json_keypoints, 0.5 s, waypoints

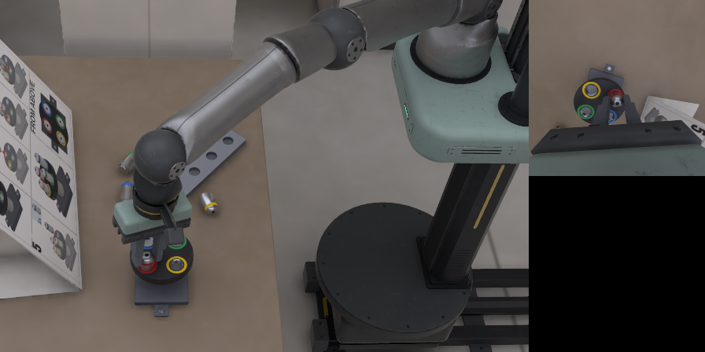R 638 475 101, 9 7 -99, 91 40 12, 24. Camera 614 1301 1273, -11 -64 -76, -99 7 9
{"arm": {"points": [626.5, 465.6, 219.9, 617.8, 465.8, 98.2, 657.7, 483.3, 103.3]}}

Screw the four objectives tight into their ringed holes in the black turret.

{"arm": {"points": [626.5, 465.2, 218.9, 623.5, 483.0, 99.1, 652.2, 465.3, 100.5]}}
